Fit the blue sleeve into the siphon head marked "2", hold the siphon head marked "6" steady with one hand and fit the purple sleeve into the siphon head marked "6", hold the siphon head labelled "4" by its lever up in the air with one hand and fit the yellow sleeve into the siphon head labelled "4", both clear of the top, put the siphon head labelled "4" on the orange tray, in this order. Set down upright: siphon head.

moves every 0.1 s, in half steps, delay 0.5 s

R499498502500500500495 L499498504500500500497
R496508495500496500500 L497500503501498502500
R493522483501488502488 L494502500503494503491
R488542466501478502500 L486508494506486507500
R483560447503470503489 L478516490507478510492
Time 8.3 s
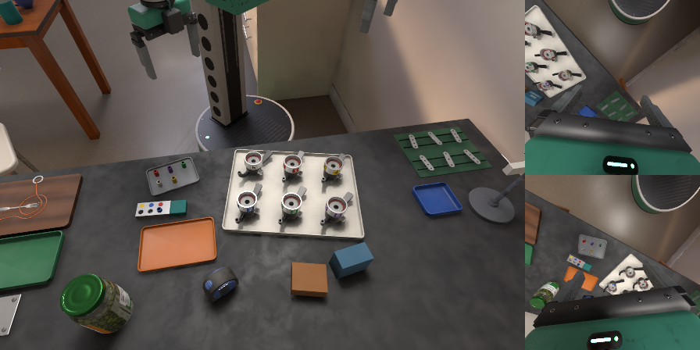C552 R451587396500600500567500574110e377514450 L571580433500600500566500575110e594543522

R480570437503466503500 L471520487508472514500
R479572435501464504489 L469520486509470516491
R479572435499464504500 L469518486509468518500
R479572435499464504488 L469518486509468518491
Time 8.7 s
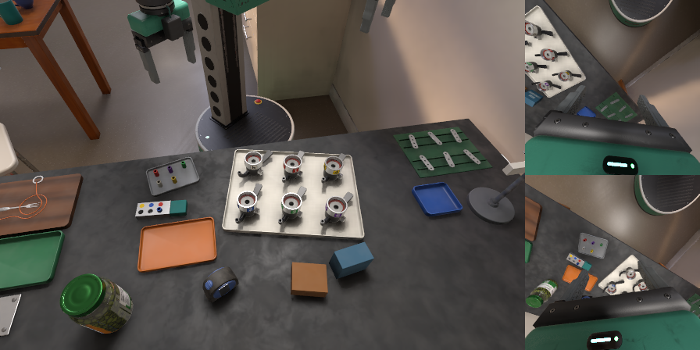C552 R450592392499600500560500580093e377518446 L570581432497600502562500578099e592544520

R479572435499464504500e516570456 L468518484507470517500
R479574433499462504489e517578458 L468518484505470517492
R479574433499462504500e516596460 L468518484504470520500
R481572433497462505488e511616468 L468518484504468520491
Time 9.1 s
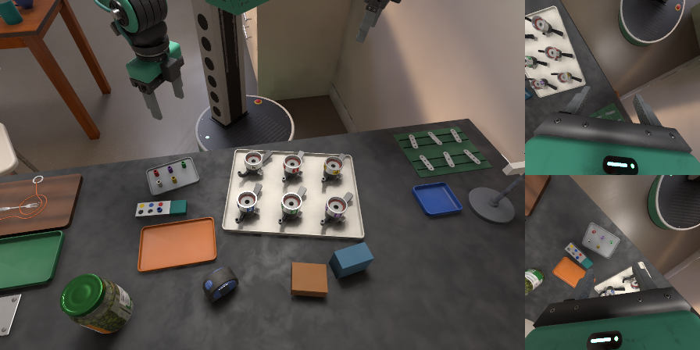C552 R445610376495600502534499594061e379530436 L563586428482598508540500591073e588548515

R478572431495464506500 L468518482502468520500
R478572431495464506492 L467518480500470521491
R480570439497464505500e528648488 L470518482499470519500
R485568448497466505500e535626490 L470518482499468519493
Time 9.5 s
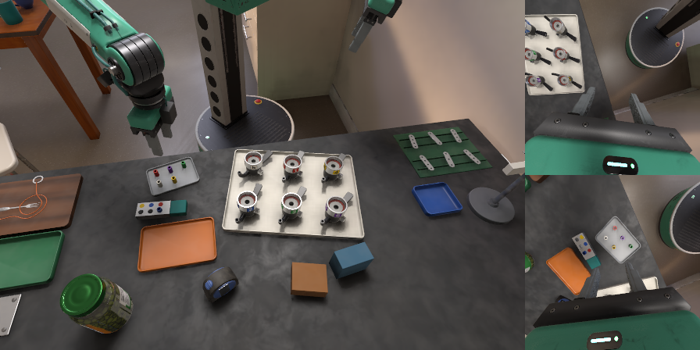C552 R441624363492600502511499599048e382546427 L557590424470595507522500598065e584553512

R490560465497474505500e531584493 L470516482497470520500
R497544482497482503500 L472514481497472518495
R499532496497488503500 L477512486496476516500
R498520501 L480510489496480514500
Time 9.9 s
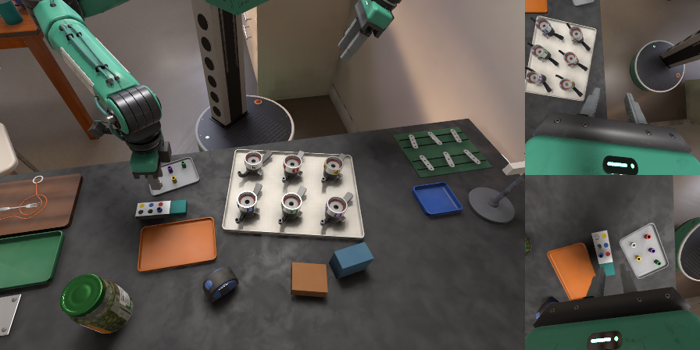C552 R435642348489599499481499598028e385573423 L549595419454589498496500600040e585560512

R499512502 L488506493496486509500
L493502498499492504500
L496500501
hold
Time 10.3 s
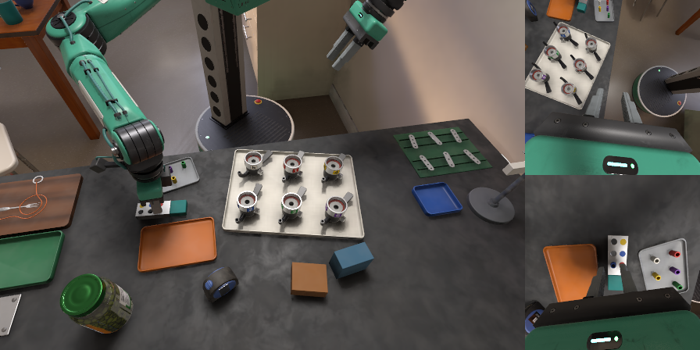C552 R434652344487599496469499595028e389585422 L544598415445582487476500597035e587566513

L499498502498500501500
hold
L501498504
hold
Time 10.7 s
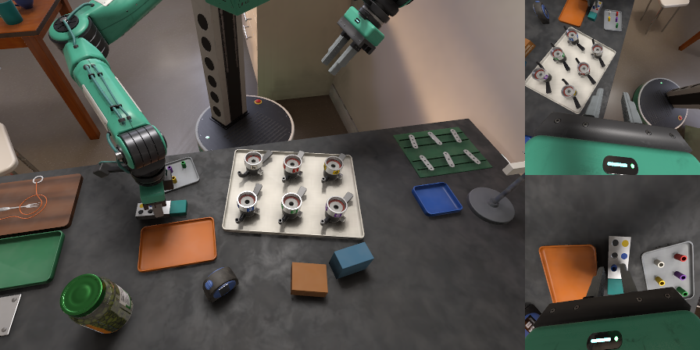C552 R434653344486599496469500595028e389586423 L542599414443580483471499596035e588569514

hold
hold
hold
hold
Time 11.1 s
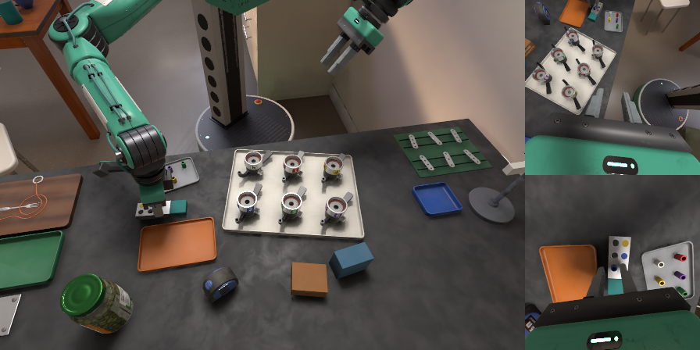C552 R434653344486599496469500595028e389586423 L542599414443580483471500596035e588569514

R500494506 L500496506
hold
L500496506
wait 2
R497502505
R496508507
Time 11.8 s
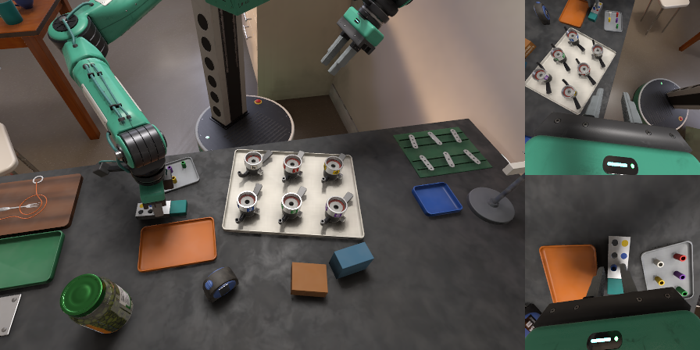C552 R434653344486599496469500595028e389585423 L542599414443580483471500596035e589569515

R497510505
R499508504
hold
hold
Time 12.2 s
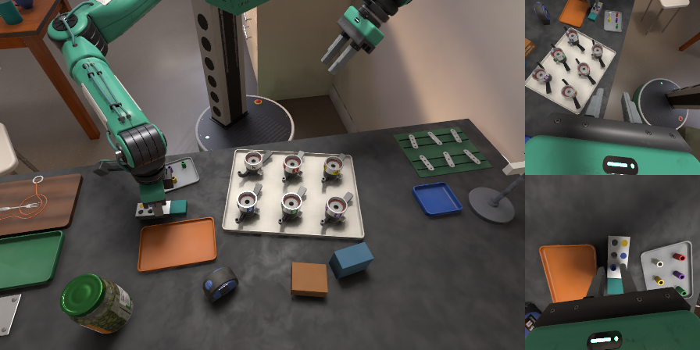C552 R434654344487599496469500595028e389585423 L542599414443580483471500596035e589569515

R499498502500500500472
hold
hold
hold
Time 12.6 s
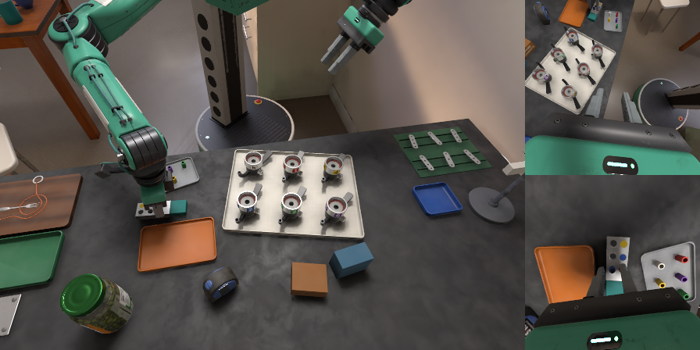C552 R434656344486599496469500595028e389586423 L542599414443580483471500596035e589569515

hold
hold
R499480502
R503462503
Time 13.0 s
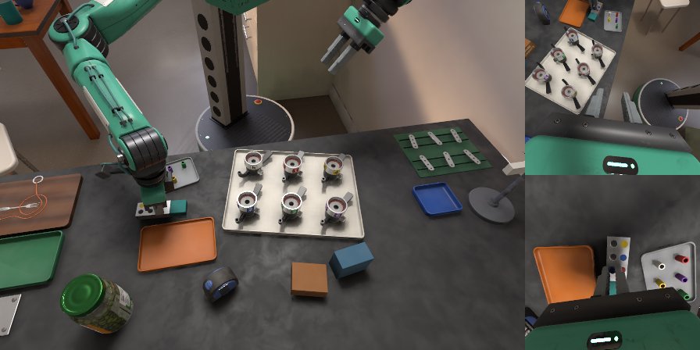C552 R434656344486599496469500595011e389586423 L542599414443580483471500596035e589569515

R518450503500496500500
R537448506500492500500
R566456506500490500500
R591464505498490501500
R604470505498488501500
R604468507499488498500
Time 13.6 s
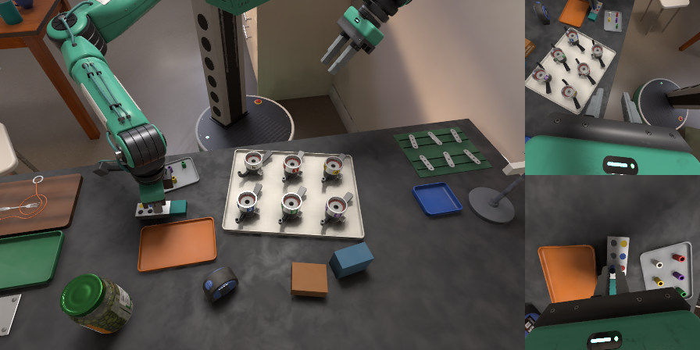C552 R434651344486599496469500595012e389584422 L542599414443580483471500596035e589569515

R602468508499488498500
R602468508498488501500
R602470506498488501500
R598470507500490500500
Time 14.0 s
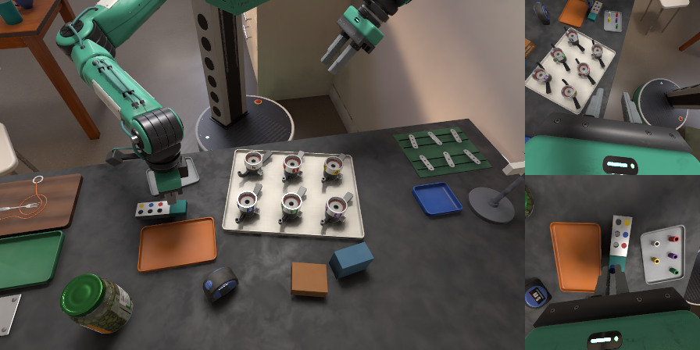C552 R450643345487599495462500592011e399592418 L542599414443580483471500596035e589569515

R585478507500490500500
R571490507500490500500
R545512504498492499500
R520528505
